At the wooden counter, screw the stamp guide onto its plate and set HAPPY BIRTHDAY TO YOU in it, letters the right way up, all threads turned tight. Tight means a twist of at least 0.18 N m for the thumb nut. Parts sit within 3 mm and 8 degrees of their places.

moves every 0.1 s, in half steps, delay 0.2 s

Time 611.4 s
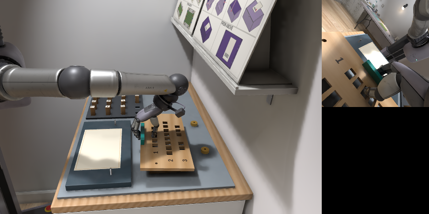C528 R492619425500600500401500487031t514517604i517560605m503560605r489560602e448564404

R494476501500520498500
R490480500500534500500
R486488499500548500500
R484494499500556500500
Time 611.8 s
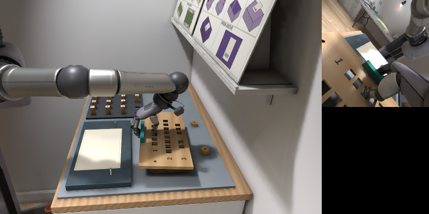C528 R491617425500600500400500497031t513517604i517560605m503561605r489560602e447563403

R484496501500560500500
R484496501500562500500
R484496501500564500500
R484494501500564498500
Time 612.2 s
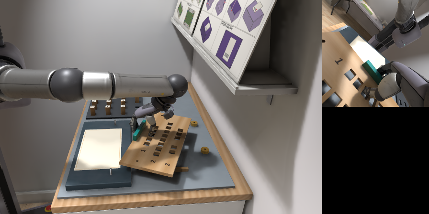C528 R489617425499600500405499531031t513517604i517560605m503561605r489560602e444563396

R484496501500564500500e467512441
R484494501500562500500e464512442
R484496501500562500500
R484496501500562500500
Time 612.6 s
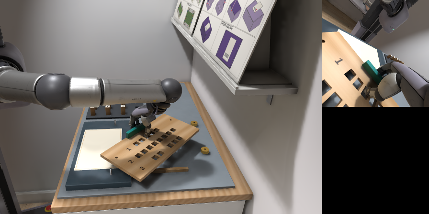C528 R486616425499600500426499568031t513517604i517560605m503560605r489560602e439565386

R484496501500564500500
R484496501498564500500
R484496501498564500500
R484496501498562500500
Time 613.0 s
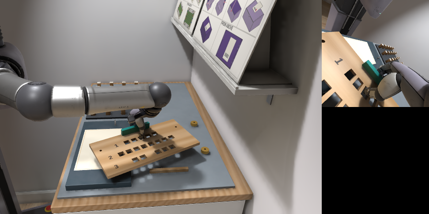C528 R484616424499600500457499590031t513517604i517560605m503560605r489560602e431566377

R484496501500562500500
R484496501500562500500
R484496501500562502500t500534487i501481494
R484496501498562502500
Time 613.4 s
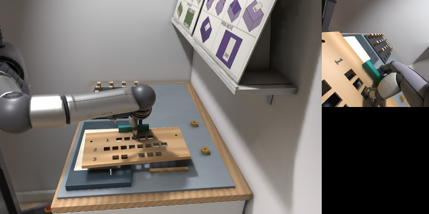C528 R482616424499600501488499599031t513517604i517560605m503560605r489560602e422570369

R484496501498564502500
R485496501498564502500
R484496501498564502500
R485496501498562500500
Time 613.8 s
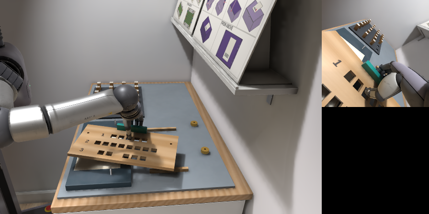C528 R479616424498600500530500595031t511517604i519560605m504561605r490561602e413577363

R485496501498562500500
R485498501498562502500
R484498501500564502500
R484496501500564502500
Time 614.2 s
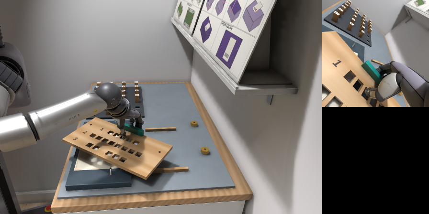C528 R477616424498600500562501578031t511517604i519560605m504561605r490561602e407582361

R484496501498564502500t503534487i499482495
R485496501498564502500
R485498503498562502500
R485498503498562502500
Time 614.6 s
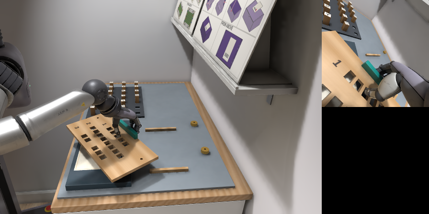C528 R474616424498600500584502554031t512517604i519560605m504561605r490561602e403584360

R487500502498554502500
R489504502498544502500
R493512503500530502500
R495518503500518502500
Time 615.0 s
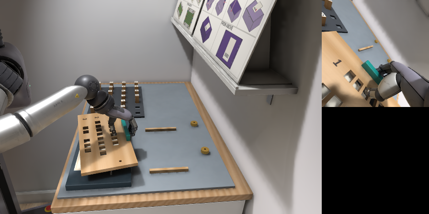C528 R472617424497600500598503521031t512517604i519560605m504561605r490561602e404583360

R498516502
Rt504534487
R498502502
hold
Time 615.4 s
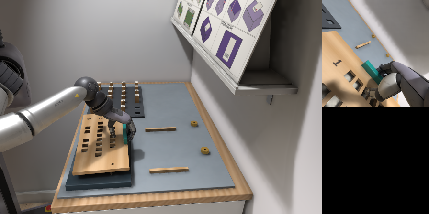C528 R472620424497600500599503516031t512517604i519560605m504561605r490561602e404583360

hold
R500498502
hold
hold
R500498502
R502498502
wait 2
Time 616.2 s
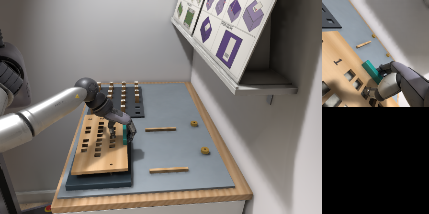C528 R472620424497600500599503516031t513517605i519560605m504561605r490561602e404583360

hold
R500498502500502500500
hold
R497500504498504502500
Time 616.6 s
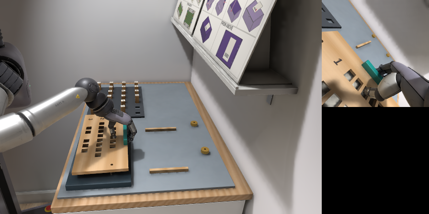C528 R472620424497600500599503515031t513517605i519560605m504561605r490561602e405583360

R497500504498504502500
hold
R500498502
hold
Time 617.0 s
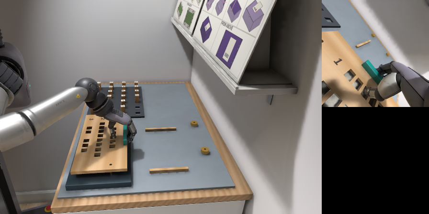C528 R472621424497600500599503513031t513517605i519560605m504561605r490561602e405582360

hold
R500498502
R500500502
R498502500
R498504500
R498506502
R500506502
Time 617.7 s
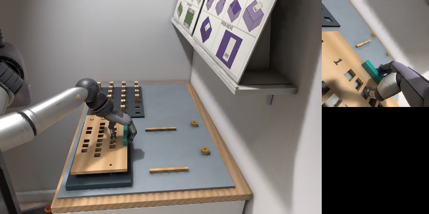C528 R472621424497600500599503513031t513517605i519560605m504561605r490561602e405583360

R500506502
R500506502
hold
hold
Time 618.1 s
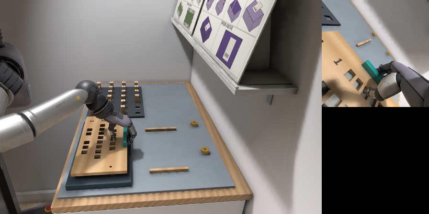C528 R472623424497600500599503513031t513517605i519560605m504561605r490561602e405583360

hold
hold
R500504502
R500512502
R500516502
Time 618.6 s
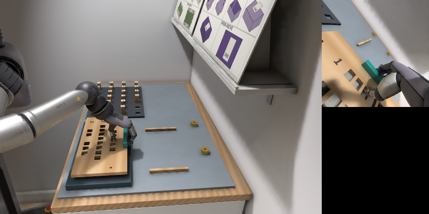C528 R472624424497600500599503513031t513517605i519560605m504561605r490561602e405583360

R498516502i498481494
R498512502
R498508502
R500504502
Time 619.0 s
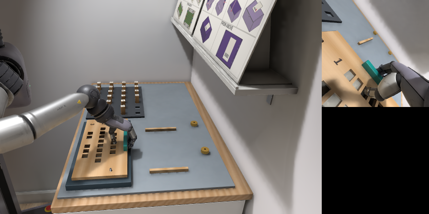C528 R472627424497600500599503513031t513517605i517560605m504561605r490560602e405583360

hold
R500502502
hold
hold
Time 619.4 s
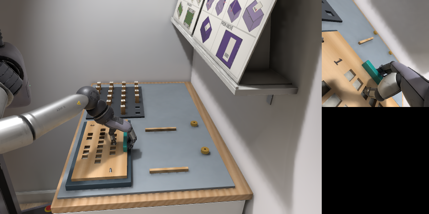C528 R472627424497600500599503513031t513517605i517560605m504560605r490560602e405583360

R500498502
hold
hold
hold
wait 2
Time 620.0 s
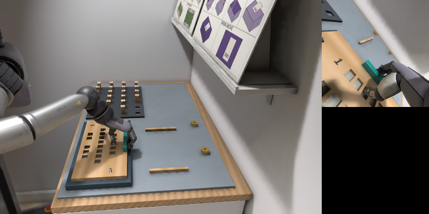C528 R472627424497600500599503513031t513517605i517560605m504560605r490560602e405583360

hold
hold
R500500502500500500500t501525493i500487497m500493498r500496499
R500502502t500508499i500496500m500498500r500499500
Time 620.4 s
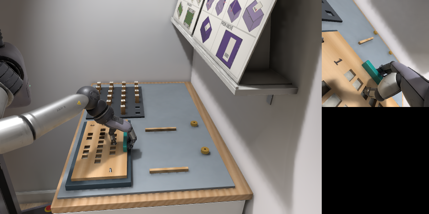C528 R472627424497600500599503513031t513517605i517560605m503560605r490560602e405583360

Rt500499500i500501500m500501500r500501500
R500502502500502502500t500498500i500503500m500503500r500503500
Rt500498499i500504500m500504500r500504500
Rt500497499i500506500m500505500r500505500
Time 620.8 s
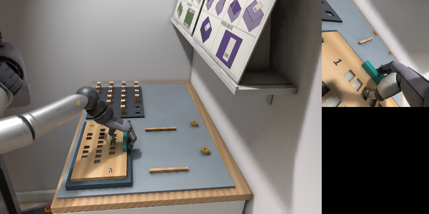C528 R472627424497600500599503513035t513513605i517561605m503561605r489561602e405583360

Rt500496499i500508500m500507500
Rt500499500i500509500m500507500
Ri500508500m500506500
Rt500502500i500507500
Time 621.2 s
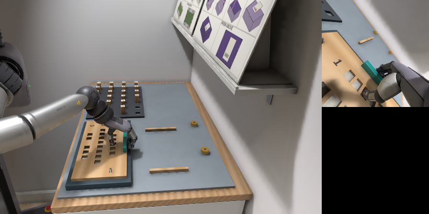C528 R472627424497600500599503513044t513510604i517566605m503567605r489566602e405583360

Rm500503501
Ri500500501
R500498502i500495500
R500480502i500494500m500502501
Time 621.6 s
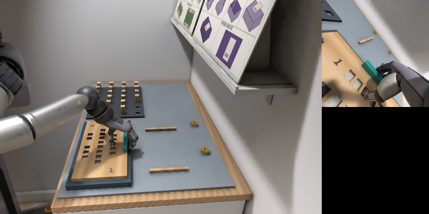C528 R472627424497600500599503513045t513512604i517571605m503569605r489566602e405583360

R500462502
R500444502m500498500
R498444502m500496500
R500460502
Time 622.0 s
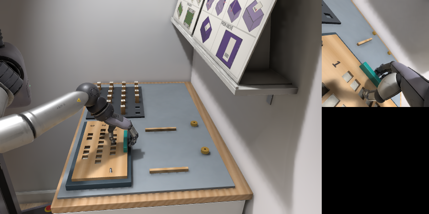C528 R472622424496600500599504512044t513512604i517566605m503570606r489566602e405583360

R500480502
hold
hold
hold
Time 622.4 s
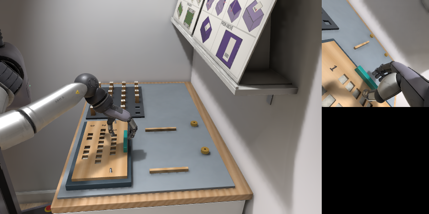C528 R472617424496600500599504513042t513512604i517566605m503567606r489566602e406582360

hold
Rt500498501i500504501m500495498r500499499
Rt499490501i498512501m500484489r500486494
Rt499483501i496518500m501474474r501474481
Rt500481499i496518498m502477463r502471462
Rt500487498m502487470r502482461
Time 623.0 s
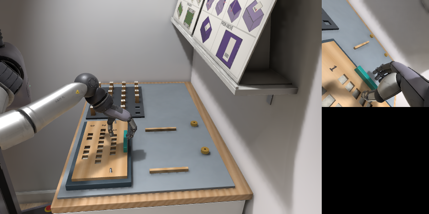C528 R472617424496600500599504513052t512499605i515582606m504544587r490545589e406582360

Rm501496484
Rt500497499m500499494
Rr500500497
Rt500504501i499495501
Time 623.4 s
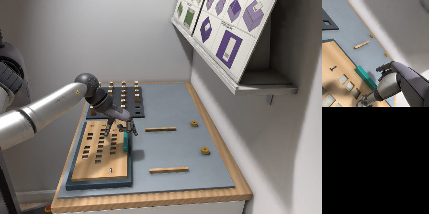C528 R472617424496600500599504513059t512490603i513587604m505536563r492533556e406582360

Rt500513501i499488501
Rt500516501i500488500
Rt500512500i500492499
Rt500511500i500492499
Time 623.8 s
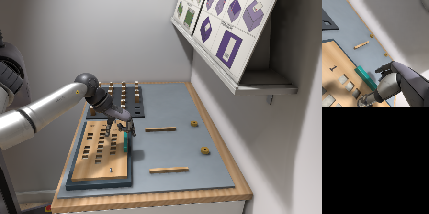C528 R472617424496600500599504513040t513503605i513574606m505536562r491533555e406582360

Rt500505500i500495500
Rt501516499i501484499m500500498r500501498
Rt500503500i500496500m500501500r500501500
Rt500506499i500493499
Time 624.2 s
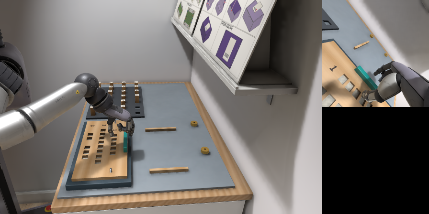C528 R472617424496600500599504513026t513512605i513566605m505536562r491534555e406582360

Rt500497500i500504500m500500501r500500501
R501498504
R508498510500498500500
R523498519500496500500
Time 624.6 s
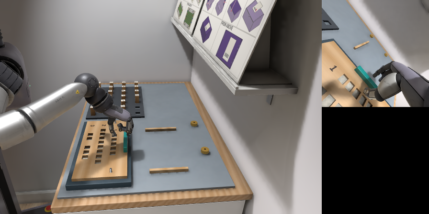C528 R472617424496600500599504513024t513514604i513565605m505537562r491534555e406582360

R546500533500494500500
R568500548500492498500
R588500562500490498500
R600498570500490498500
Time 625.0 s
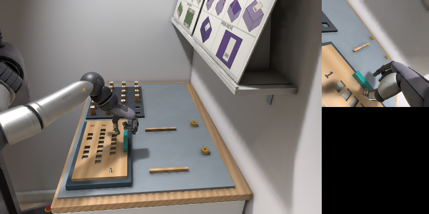C528 R480617430497600500599503516025t513514604i513565605m505537562r491534555e413577363

R606498575500488498500
R605498577500488498500
R605498577501488496500
R605498577501488496500e574470594
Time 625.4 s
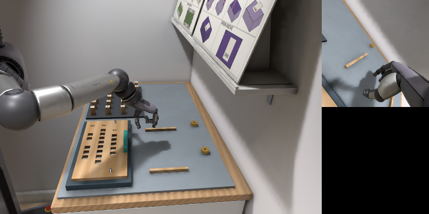C528 R496617440497600500597503522025t513514604i513565605m505537562r491534555e429565375

R608498576501488496500e570484601
R608498576501488496500e565498606
R608500576501488496500
R604498575501488496500
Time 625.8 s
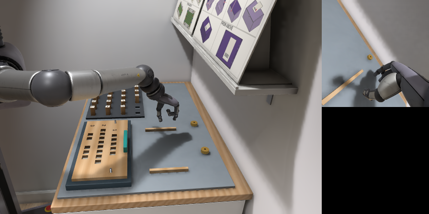C528 R517617455498600499595502530025t513514604i513565605m505537562r491534555e442561392

R599498570501488496500
R586498561501490496500
R563498545
R539500530500496498500
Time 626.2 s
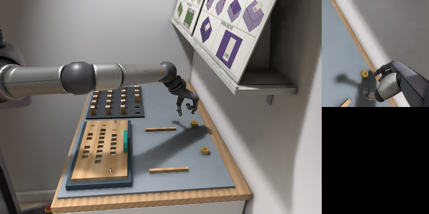C528 R534617466500600500593501536025t513514604i513565605m505537562r491534555e450564413

R518510514
R505520505
R500526502
R498524502
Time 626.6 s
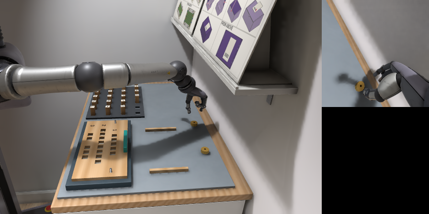C528 R538619469500600500593500537025t513514604i513565605m505537562r491534555e452568422

R498516502
hold
hold
hold
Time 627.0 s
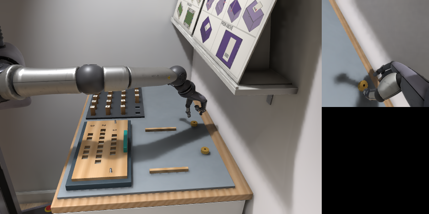C528 R538622469500600500593500537025t513514604i513565605m505537562r491534555e452570423

hold
hold
R496496499
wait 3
R496500501
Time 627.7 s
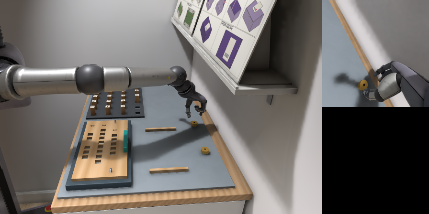C528 R538622468500600500593500537025t513514604i513565605m505537562r491534555e452569422

R496508499
R496516497
R496526497
R498532500
R498532500
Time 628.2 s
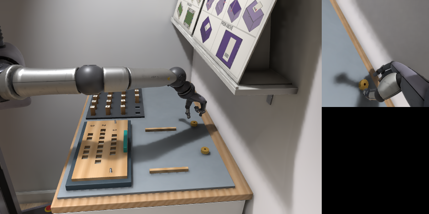C528 R537624468500600500593500537025t513514604i513565605m505537562r491534555e452570422

R498530502
R496522501
R496516501
R498510502
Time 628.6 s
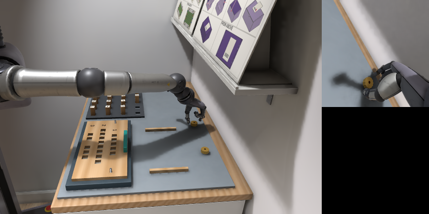C528 R537630468500600500593500537025t513514604i513565605m505537562r491534555e452573422

hold
R498500502
hold
hold
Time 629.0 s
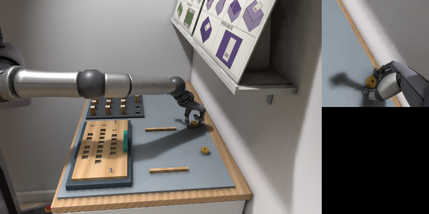C528 R537632468500600500593500537025t513514604i513565605m505537562r491534555e452573423

Rt500505500i500496500
hold
Rt500505500i500496500
Rt500504500i500496500
Rt500504500
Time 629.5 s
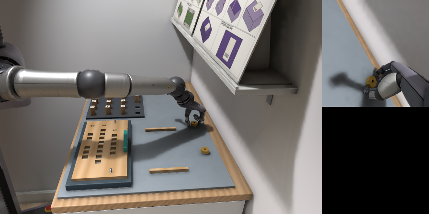C528 R537631468500600500593500537019t513518604i513562605m505537562r491534555e452573423

Ri499496500
Rt499504500
Rt500501500i500499500
Rt500506499i501495499m500500499r500500499
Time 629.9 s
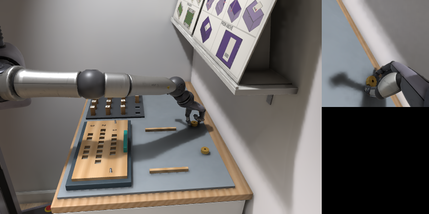C528 R537631468500600500593500537014t513521605i512559605m505536562r491534555e452573423

Rt501510498i502490498m500500497r500500497
Rt501510497
Rt501511497i501489497m500500497
Rt501511497m500500497r500500498
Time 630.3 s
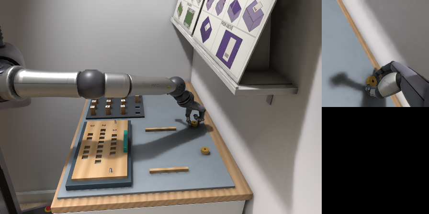C528 R537631468500600500593500537012t513522604i513558605m505536560r491534553e452573423

Rr500500498
Rm500500497r500500498
hold
R498494502m500500498r500500498
